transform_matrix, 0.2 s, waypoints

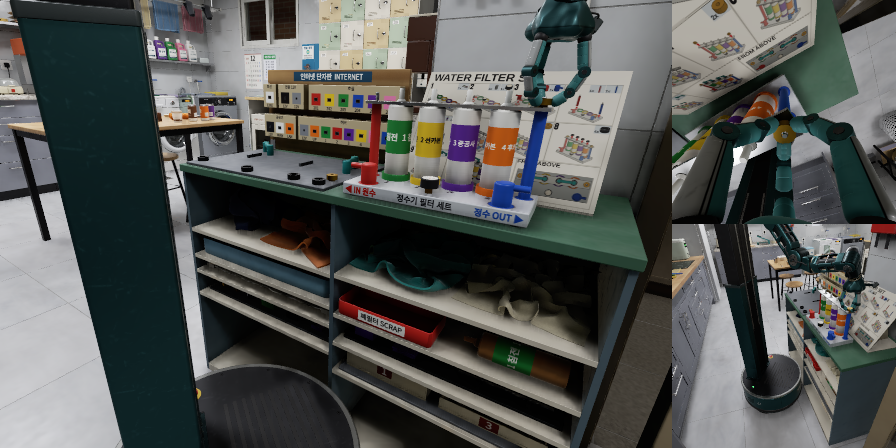R 559 -132 973, 0 0 -100, -46 -89 0, 19, tips 0 -16 151, 15 9 151, -18 10 151. Base. Camera -57 -603 983, 39 85 -35, 91 -41 2
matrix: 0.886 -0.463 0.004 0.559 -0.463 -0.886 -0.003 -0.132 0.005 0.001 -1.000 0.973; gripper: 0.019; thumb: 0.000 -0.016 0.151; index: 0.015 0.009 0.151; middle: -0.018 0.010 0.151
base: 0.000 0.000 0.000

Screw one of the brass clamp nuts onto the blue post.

matrix: 0.898 -0.440 0.003 0.557 -0.440 -0.898 0.000 -0.133 0.002 -0.002 -1.000 0.973; gripper: 0.017; thumb: 0.000 -0.017 0.151
